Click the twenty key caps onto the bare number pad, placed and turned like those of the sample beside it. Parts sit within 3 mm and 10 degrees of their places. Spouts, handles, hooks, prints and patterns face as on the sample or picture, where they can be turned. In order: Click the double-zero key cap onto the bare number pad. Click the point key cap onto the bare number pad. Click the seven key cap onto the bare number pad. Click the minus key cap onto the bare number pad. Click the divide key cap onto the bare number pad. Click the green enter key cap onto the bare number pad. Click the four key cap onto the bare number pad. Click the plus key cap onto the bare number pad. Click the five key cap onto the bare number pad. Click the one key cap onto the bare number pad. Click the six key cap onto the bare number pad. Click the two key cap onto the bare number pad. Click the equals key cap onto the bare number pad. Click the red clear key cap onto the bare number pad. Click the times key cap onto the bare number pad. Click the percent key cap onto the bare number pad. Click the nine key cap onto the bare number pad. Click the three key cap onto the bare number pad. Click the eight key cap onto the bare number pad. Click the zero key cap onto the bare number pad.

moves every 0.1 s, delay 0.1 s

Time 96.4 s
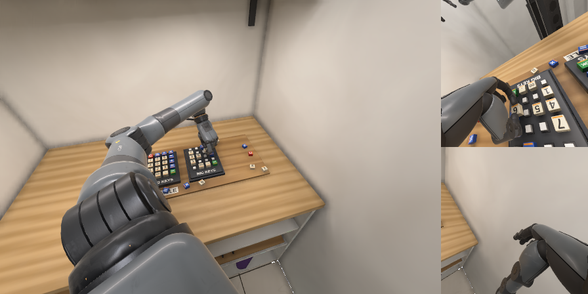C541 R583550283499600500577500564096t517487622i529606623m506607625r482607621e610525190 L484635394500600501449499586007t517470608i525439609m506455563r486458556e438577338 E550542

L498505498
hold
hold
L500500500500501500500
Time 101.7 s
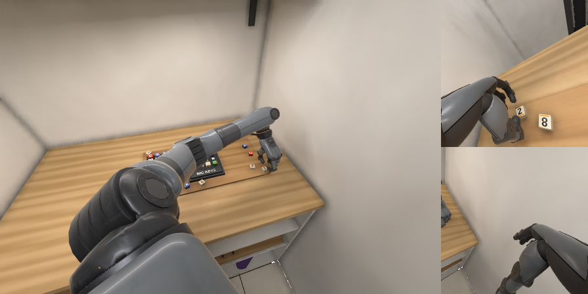C541 R583550283499600500577500564096t517487622i529606623m506607625r482607621e610525190 L552644376500600500444500583015t517476608i526432608m506457575r487460567e476588341 E550542

L500510499t500491500i499508501
L500505500t500497499i500502500
L500502500t501491497i500508496m500500498r500500498
Lt501500499i500505498m500499500r500500499
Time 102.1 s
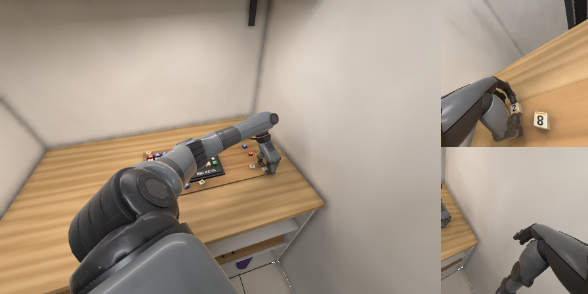C541 R583550283499600500577500564096t517487622i529606623m506607625r482607621e610526190 L552648376500600500444500583008t517471608i525436609m506457575r487460567e477589340 E550542

Lt501491496i499512494m500500498r500500498
Lt502484492i498518490m500500497r500500497
L500497500t503480491i499519489
L500493500t503479490i498520488m500500497r500500497
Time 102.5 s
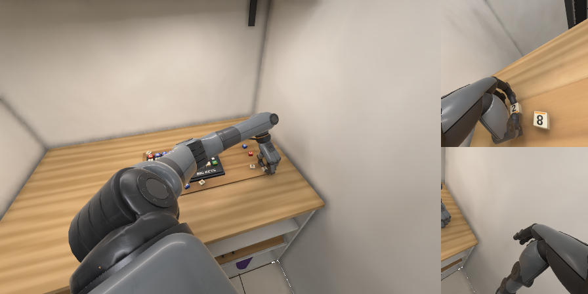C541 R583550283499600500577500564096t517487622i529606623m506607625r482607621e610526190 L552648376500600500444500583007t517470607i525439608m506456572r487460564e477589340 E550542

L497485500500497500500i498521487m500500497r500500497
L493478501500492500500m500500497
L485474502500483500500m500500497r500500497
L477476502500474500500
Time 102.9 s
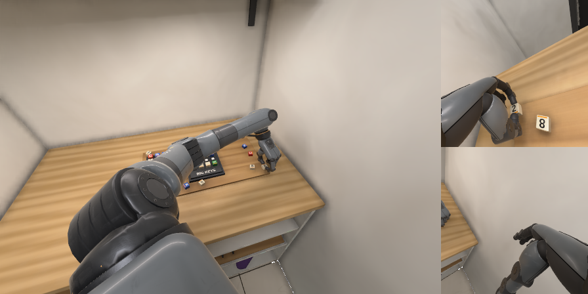C541 R583550283499600500577501564096t517487622i529606623m506607625r482607621e610525190 L550640377500600501437500578006t516470607i525439609m506456568r487460560e468588341 E550542

L467486503500465500500t504481490i499519487m500500497r500499498
L460495504500458500500t504482491i499519488m500500497r500499498
L457499504500453500500
L456500504500451500500i499518489m500499498r500499499
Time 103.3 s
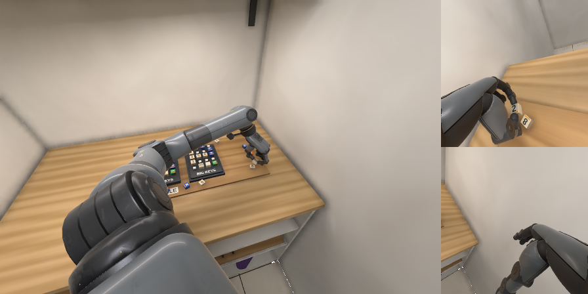C541 R583550283499600500577501564096t517487622i529606623m506607625r482607621e610526190 L535635378499600501405499532006t517470607i525439609m506456565r487459558e439588334 E550542

L456501503500450500500e444496466
L456502503500450500500t503483492r500499499e454502462
L456501503500450500500r500499499e466510460
L456501503500450500500e477518460
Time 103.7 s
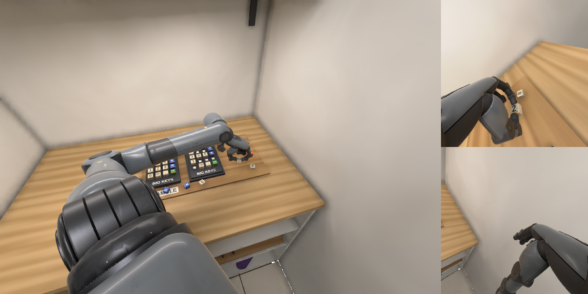C541 R583550283499600500577501564096t517487622i529606623m506607625r482607621e610525190 L516635380500600501409500459007t517470607i525439609m506455563r487458557e419588318 E550542

L456503504500450500500i499517489e488524462
L455503504500449501500
L455502504500449501500
L455502504500449501500
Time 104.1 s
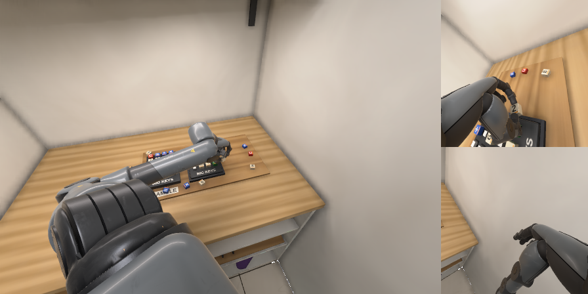C541 R583550283499600500577500564096t517487622i529606623m506607625r482607621e610525190 L497634382501600501461501408007t516470607i525439609m506455563r486457556e416598303 E550542

L458503503499453502500
L462503503499457502500
L471504502499466501500
L480505501499476501500e510508501
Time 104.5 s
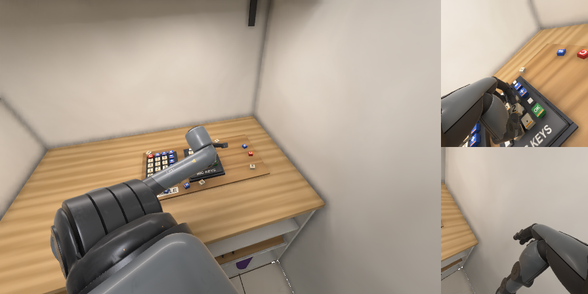C541 R583550283499600500577500564096t517487622i529606623m506607625r482607621e610525190 L480634384501600501526501403007t516470607i525439609m506455563r486457556e421606299 E550542

L489506500499486501500e506504503
L495504500499493501500
L498503499
hold
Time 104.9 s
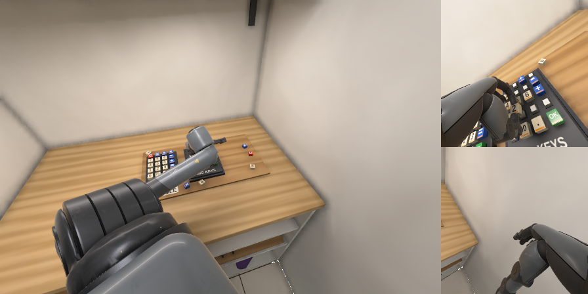C541 R583550283499600500577500564096t517487622i529606623m506607625r482607621e610525190 L475636384500600501544500410007t516470607i525439609m506455563r486457556e422607299 E550542

L500501500500500501500
hold
hold
hold
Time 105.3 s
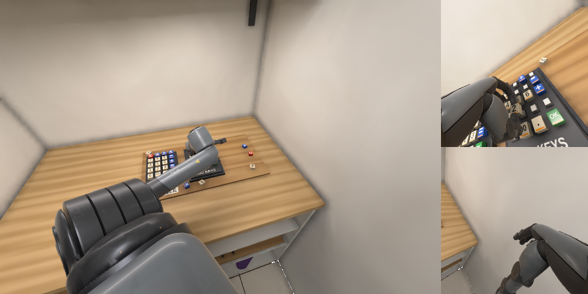C541 R583550283499600500577500564096t517487622i529606623m506607625r482607621e610525190 L475636384499600501544501410007t516470607i525439609m506455563r486457556e422607300 E550542

L501505499502496501500
L501510498505492501500t503488495i499513493
L501510498t501496499i500505498
L501506499501498500500t500501500i500499500
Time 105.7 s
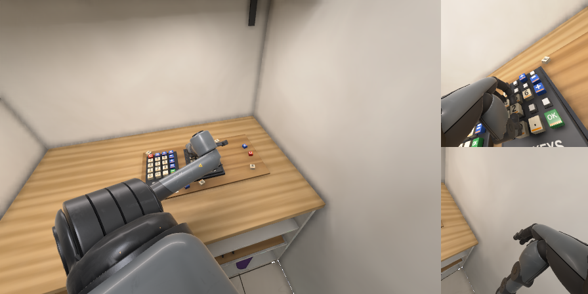C541 R583550283499600500577500564096t517487622i529606623m506607625r482607621e610525190 L475639384498600505550505414007t517470607i525439609m506455563r486457556e424608299 E550542

L500505500t500502500
L500506500t500503500i500498500
L501505499t500503501i500497501
L501503498t500504501i500496501
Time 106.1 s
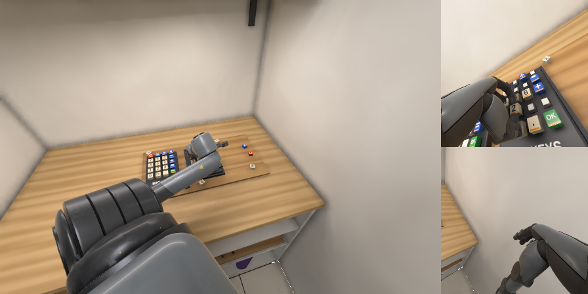C541 R583550283499600500577500564096t517487622i529606623m506607625r482607621e610525190 L476639384499600505550505414008t516471606i525438609m506455563r486457556e424608299 E550542

L500499499497504500500t500505502i500496501
L499494501495507499500t501499501i500503499m500501511r500502510
L499493501496505499500t502489497i499512494m500501509r500502508
L499495500t503479492i498520489m500500504r500501504
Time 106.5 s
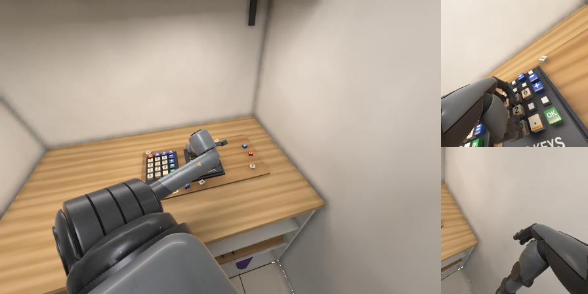C541 R583550283499600500577500564096t517487622i529606623m506607625r482607621e610525190 L475637384499600500545501411006t517470607i525440608m506457571r487459563e423607299 E550542

Lt503479490i498518489m500500497r500500497
L500501500t499504503i500497505m500500503r500501503
L500505500t499507505m500500505r500501505
L500507500t499504504i500495505
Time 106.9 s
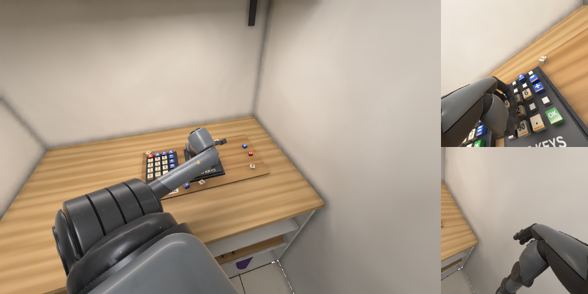C541 R583550283499600500577500564096t517487622i529606623m506607625r482607621e610525190 L475638384499600500545500411000t518463606i525446607m506457573r487460565e423607299 E550542

L500507500t501496499i500504498m500500501r500499500
L500507499t500499501i500499501m500500501r500499500
L500510500i500498501
L499511500i500495503r500500501
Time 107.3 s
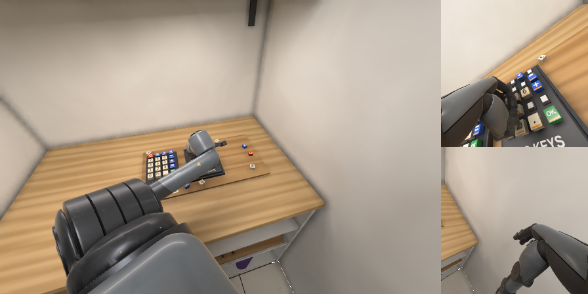C541 R583550283499600500577500564096t517487622i529606623m506607625r482607621e610525191 L475639385500600501545501411000t518462605i525447607m506456575r487459566e423608299 E550542

Lt499503503i500494503
Lt499504504i501494504
Lt499505504i501493504
Lt499505505i501493505
Lt499506505i501493505
L499507500t499507505i501492505
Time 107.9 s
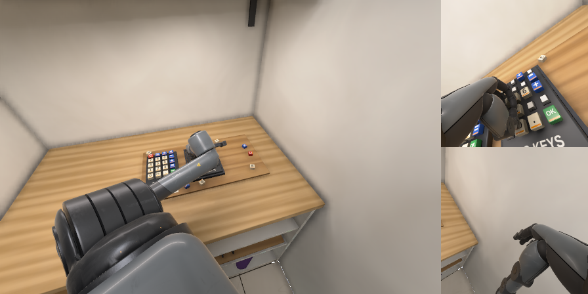C541 R583550283499600500577500564096t517487622i529606623m506607625r482607621e610526191 L475639385500600502545501411000t518461606i525445607m506456575r487459567e423608299 E550542

L499505501e496495502
L499504501t498508505e488485509
Lt498508504i500494504e480474514
Le479468517
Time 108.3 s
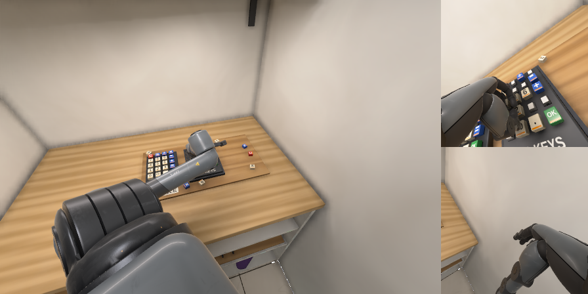C541 R583550283499600500577500564096t517487622i529606623m506607625r482607621e610526190 L476639385500600501545501410000t517463607i525442609m506456575r487459567e419602302 E550542

L499505499e480465518
L498505500i500496503e483464518
Le486462518
L498505500500499500500i500497502e490461518
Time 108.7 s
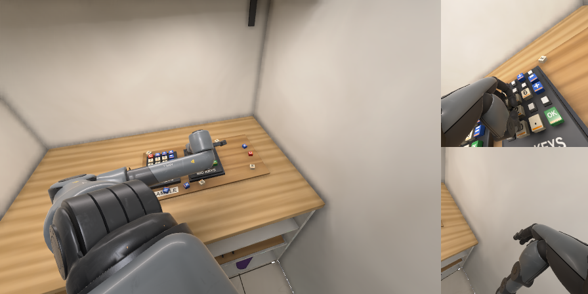C541 R583550283499600500577500564096t517487622i529606623m506607625r482607621e610525190 L476639385500600501544501410000t517465608i525441611m506456575r487459567e411587310 E550542

Li500499501e493460519
Le496458519
L498504500t499504503i500499500e500459518
Li500500499e504458518
